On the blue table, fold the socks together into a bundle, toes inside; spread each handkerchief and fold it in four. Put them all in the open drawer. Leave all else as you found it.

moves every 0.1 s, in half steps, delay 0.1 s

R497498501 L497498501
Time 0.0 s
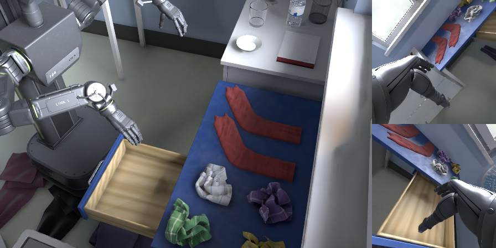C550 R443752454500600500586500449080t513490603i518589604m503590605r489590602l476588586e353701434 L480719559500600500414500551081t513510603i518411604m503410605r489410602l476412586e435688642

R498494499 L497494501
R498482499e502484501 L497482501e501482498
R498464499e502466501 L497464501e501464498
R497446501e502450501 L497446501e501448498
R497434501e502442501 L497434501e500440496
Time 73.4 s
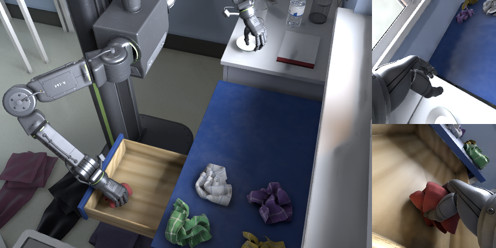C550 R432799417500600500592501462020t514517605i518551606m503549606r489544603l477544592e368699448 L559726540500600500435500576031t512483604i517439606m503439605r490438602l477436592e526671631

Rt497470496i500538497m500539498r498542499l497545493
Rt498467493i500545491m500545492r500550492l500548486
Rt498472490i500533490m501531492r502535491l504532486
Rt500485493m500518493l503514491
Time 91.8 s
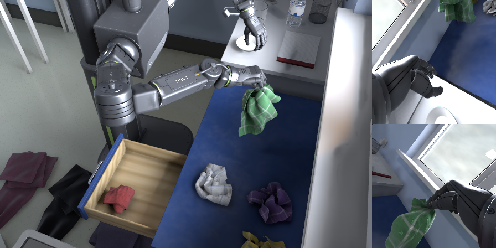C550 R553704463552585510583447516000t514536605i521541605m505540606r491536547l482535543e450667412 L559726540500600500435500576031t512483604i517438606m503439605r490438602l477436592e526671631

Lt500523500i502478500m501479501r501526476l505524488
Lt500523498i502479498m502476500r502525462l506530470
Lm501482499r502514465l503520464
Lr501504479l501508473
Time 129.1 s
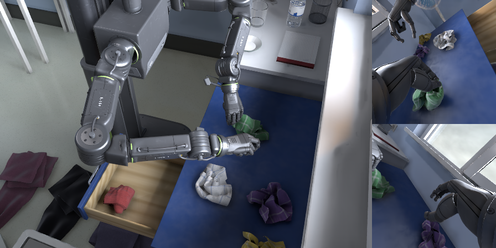C550 R543738424545588513585453523036t513515604i520563605m505564605r492534555l482533550e430701406 L533758471501600492485508599000t513468605i514456606m504458605r489461602l477460592e547693567

L509466508491496499500e503488518
L520438513485492498500e504476535
L529412518479490496500e505468550
L537394520475486494500e504468559
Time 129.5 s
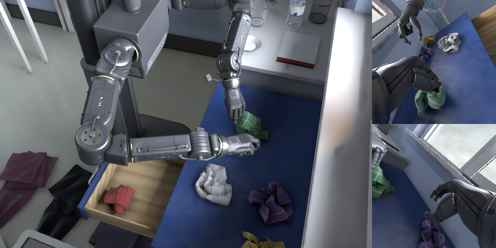C550 R543738424545588513585453523036t513515604i520563605m505564605r492534555l482533550e430701406 L535752472502599487482514597000t513468605i514456606m504458605r489461602l477460592e548691570

L540382522474486493500e502470565
L542380523472484492500e499470563
L544382525470484491500e497478562
L546388524470482491500e496484556
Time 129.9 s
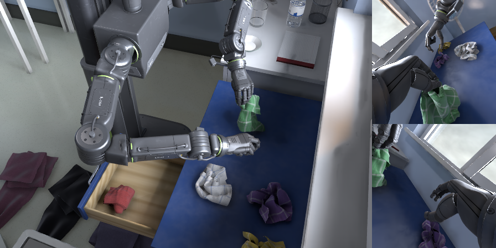C550 R543738424545588513585453523036t513515604i520563605m505564605r492534555l482533550e430701406 L542734475508596472475529592000t513468605i514456606m504458605r489461602l477460592e548686580

L546392524470482491500e495488553
L546396524470482491500e494490548
L545396523470482488500
L545394523471482487500
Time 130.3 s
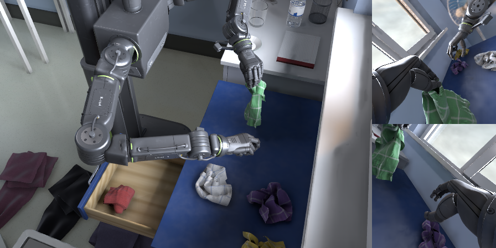C550 R543738424545588513585453523036t513515604i520563605m505564605r492534555l482533550e430701406 L550716478516589458468545583000t513468605i514456606m504458605r489462602l477460592e547683589

R499498502 L543390522472482488500
L541384521474482489500
L540380520477482488500e491472518
L533390515480484490500e491468511
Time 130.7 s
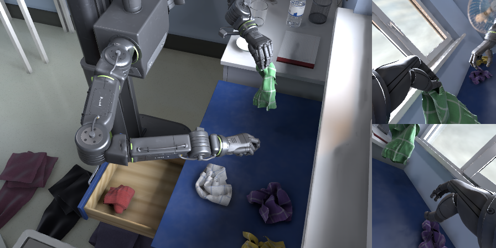C550 R543738424545588513585453523036t513515604i520563605m505564605r492534555l482533550e430701406 L558697480526581447464559572000t513468605i514456606m504458605r489462602l477460592e546682595

L525410513485488491500e491468506
L515438509490492494500
L507466507
L502484504497498498500
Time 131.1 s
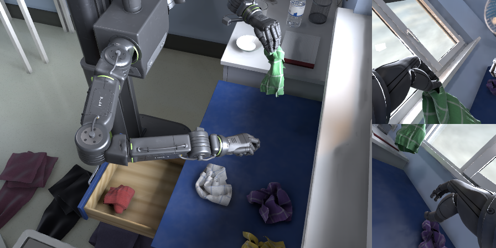C550 R543738424545588513585453523036t513515604i520563605m505564605r492534555l482533550e430701406 L562683482534575443462566564000t513468605i514456606m504458605r489462602l477460592e545677597

hold
hold
hold
hold
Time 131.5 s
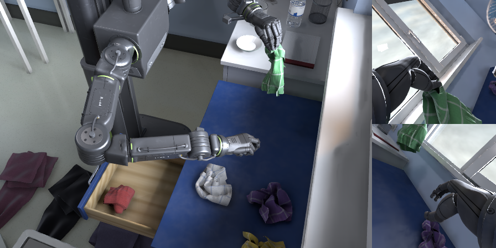C550 R543738424545588513585453523036t513515604i520563605m505564605r492534555l482533550e430701406 L562682482534574442462567563000t513468605i514456606m504458605r489462602l477460592e545676597

hold
hold
hold
hold
L500456504
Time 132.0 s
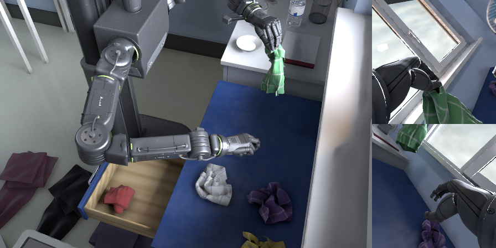C550 R543738424545588513585453523036t513515604i520563605m505564605r492534555l482533550e430701406 L562682482534574442462567563000t513468605i514456606m504458605r489462602l477460592e545676597

L500438504
L501536503
L497640501e520594503
L499568502e510540499
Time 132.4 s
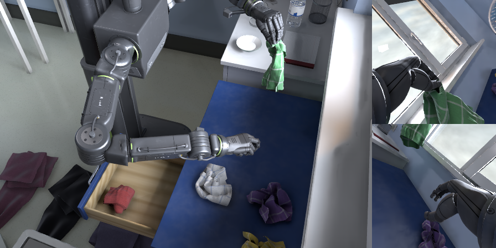C550 R542738424545588513585453523036t513515604i520563605m505564605r492534555l482533550e430701406 L563677482535574442462567563000t513468605i514456606m504458605r489462602l477460592e544674597

L498428503e488450497
L495460504e494470499
L491574504e508548502
L498538503
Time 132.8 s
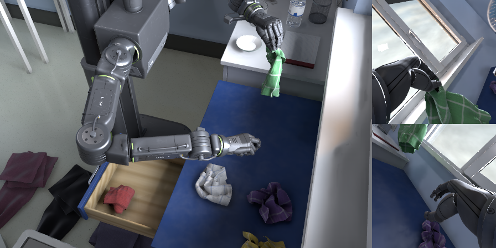C550 R543738424545588513585453524036t513515604i520563605m505564605r492534555l482533550e430701406 L563681482535574442462568563000t513468605i514456606m504458605r489462602l477460592e545675597

L502422504
L499458502e495472497
L490586501e511560502
L493610503e514570504
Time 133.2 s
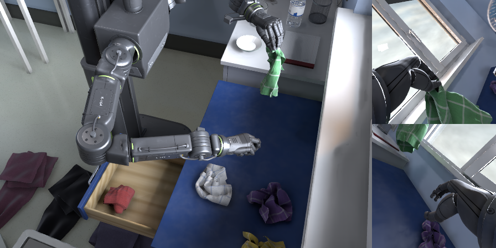C550 R543738424545588513585453524036t513515604i520563605m505564605r492534555l482533550e430701406 L563681482535574442462567563000t513468605i514456606m504458605r489462602l477460592e545675597

L500534504
L498468503
L493462503
hold
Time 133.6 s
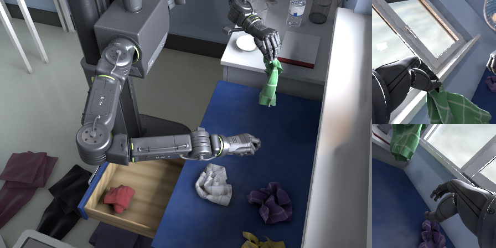C550 R543738424545588513585453524036t513515604i520563605m505564605r492534555l482533550e430701406 L563692482534574442462567563000t513468605i514456606m504458605r489462602l477460592e546682597

hold
hold
hold
hold
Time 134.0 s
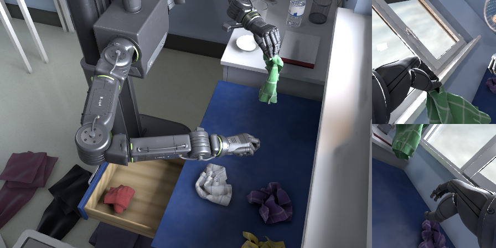C550 R543738424545588513585453523036t513515604i520563605m505564605r492534555l482533550e430701406 L563690482534574442462567563000t513468605i514456606m504458605r489462602l477460592e546681597

hold
hold
hold
hold
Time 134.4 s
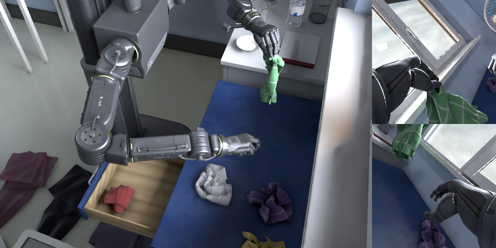C550 R543738424545588513585453523036t513515604i520563605m505564605r492534555l482533550e430701406 L562689482534574442462567563000t513468605i514456606m504458605r489462602l477460592e546681597

hold
hold
hold
hold
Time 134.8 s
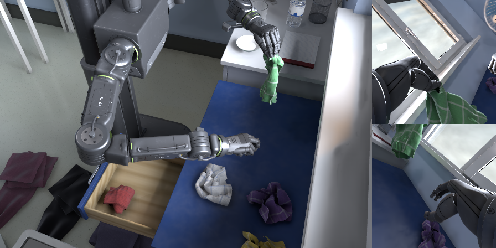C550 R543738424545588513585453523036t513515604i520563605m505564605r492534555l482533550e430701406 L562689482534574442462567563000t513468605i514456606m504458605r489462602l477460592e546681597

hold
hold
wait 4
L513504510
L527508517
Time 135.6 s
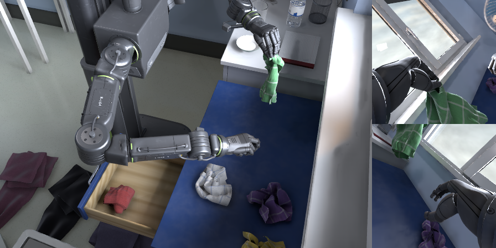C550 R543738424545588513585453523036t513515604i520563605m505564605r492534555l482533550e430701406 L562689482534574442462567563000t513468605i514456606m504458605r489462602l477460592e546681597

L548516525502500501500
L563522532503500502500
L571530534
L571536534505500503500
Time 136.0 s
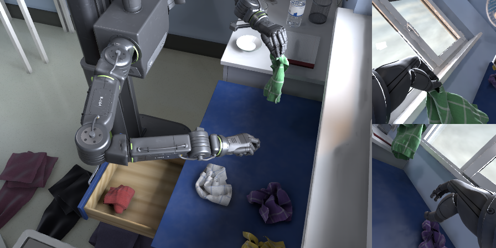C550 R543738424545588513585453523036t513515604i520563605m505564605r492534555l482533550e430701406 L570692485534575443462566564000t513468605i514456606m504458605r489462602l477460592e545682600

L569542533505500503500
L566546531507498504500
L561552531507498504500e499504506
L555558529507498504500e499504506
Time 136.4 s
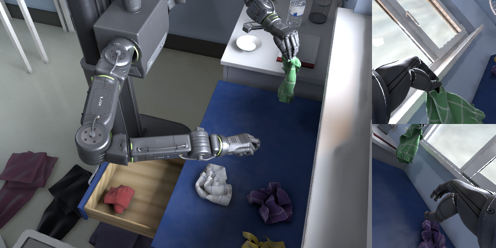C550 R543738424545588513585453523036t513515604i520563605m505564605r492534555l482533550e430701406 L582700490532577445460563566000t513468605i514456606m504458605r489462602l477460592e545684604

L547566527509500505500
L539572524509500505500
L530576521510500506500
L520580517510500506500
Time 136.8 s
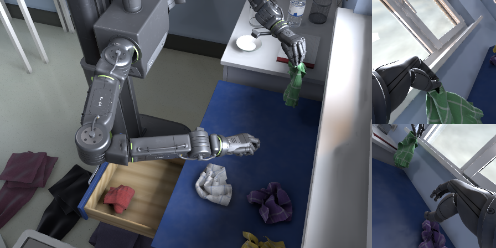C550 R543738424545588513585453523036t513515604i520563605m505564605r492534555l482533550e430701406 L590711494530581449458559569000t513468605i514456606m504458605r489462602l477460592e544685605

L510582511511500505500
L500584504512500507500
L482576491512500507500
L465568481510500506500
